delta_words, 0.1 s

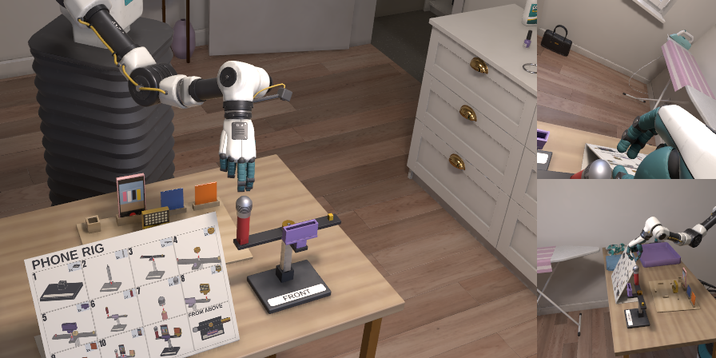R 2 1032 1438, 0 100 0, 7 0 -100, 15, tips 16 36 121, 23 66 124, 6 67 123, -10 40 63, -21 39 56. Base. Camera 1373, 3 58 81, 100 -5 0

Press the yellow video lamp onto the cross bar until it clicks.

R left 4 up 30 away 3 ccw 9 open 21t499486503i501507502m500506502r500500503l500500503 B500500500
